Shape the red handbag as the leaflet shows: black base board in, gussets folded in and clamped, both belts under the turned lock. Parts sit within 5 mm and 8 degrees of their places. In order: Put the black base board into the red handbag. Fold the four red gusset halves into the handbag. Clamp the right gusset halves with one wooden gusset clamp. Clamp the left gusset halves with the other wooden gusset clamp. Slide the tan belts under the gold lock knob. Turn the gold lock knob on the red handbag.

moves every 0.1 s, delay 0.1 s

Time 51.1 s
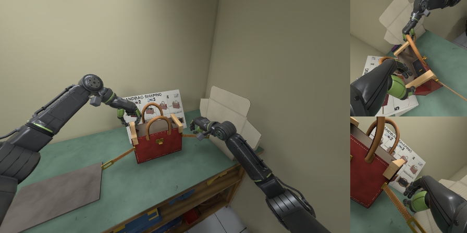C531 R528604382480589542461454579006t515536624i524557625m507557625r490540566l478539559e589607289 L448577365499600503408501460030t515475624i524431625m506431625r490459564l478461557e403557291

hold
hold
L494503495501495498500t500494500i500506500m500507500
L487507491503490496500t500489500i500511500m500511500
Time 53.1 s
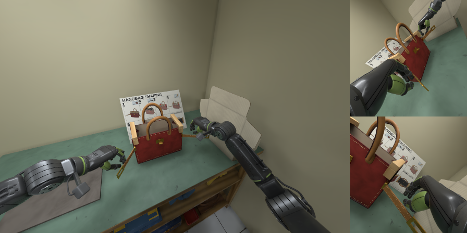C531 R528604382480589542461454579006t515536624i524557625m507557625r490540566l478539559e589607290 L445605329519591537456542421005t515463624i524443625m506443625r490460566l478461559e370573239

L538500509513489493500e527559522
R502499499 L535500515514488494500e535561523
R508495498501499501500 L532500520514488496500e542557523
R515493495502498501500 L529500524513488496500
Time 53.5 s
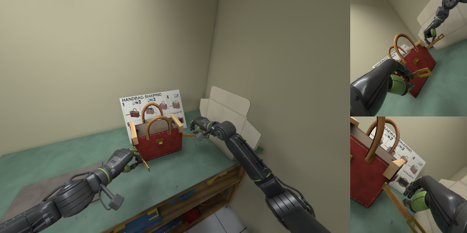C531 R529604382480589542461454579006t515536624i524557625m507557625r490540566l478539559e589607289 L461605332521580557473560425005t515464624i524443625m506443625r490460566l478461559e380595247

R512497481502498501500 L524500528513488497500
R505504464502498501500 L519501529513488498500
R498506454504498503500 L512501525512490499500
R493505451508496505500 L506501520510492499500
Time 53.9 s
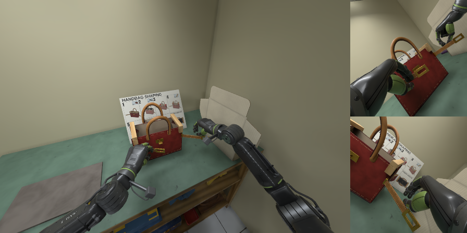C531 R532604375477587544459451577006t515537624i524557625m507557625r490540566l478539559e595608283 L471605345513567573489574434005t515464624i524443625m506443625r490460566l478461559e400615254

R484505453510495506500 L501500516507493499500
R475505458511493506500 L500500512506494499500
R465505469511492507500 L498500499
R458504480511492508500 L496500484e493501490
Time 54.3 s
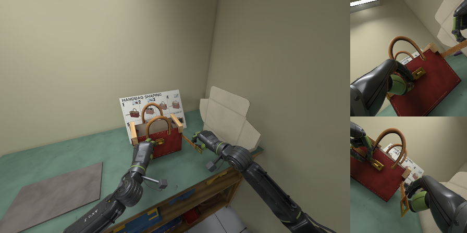C531 R526606356467578553459437566006t515536624i524557625m507557625r490540566l478539559e599617266 L473605353506558582496582443005t515464624i524443625m506443625r490460566l478461559e410621256

R453502493510491508500 L495500473499502500500
R452501503510491507500 L496503469497504500500
R457501511509492507500 L498503472497505501500
R464501514508492507500 L499502479497504501500
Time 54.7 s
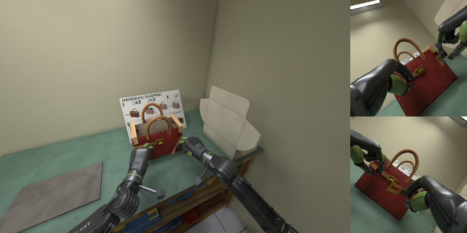C531 R507607353452565559459424550006t515536624i524557625m507557625r490540566l478539559e589624264 L472606343508558581495581442005t515464624i524443625m506443625r490460566l478461559e405621250

R474500515506493506500 L500501488498503500500
R484500513505495505500
R493500507 L501499499500500500500
hold
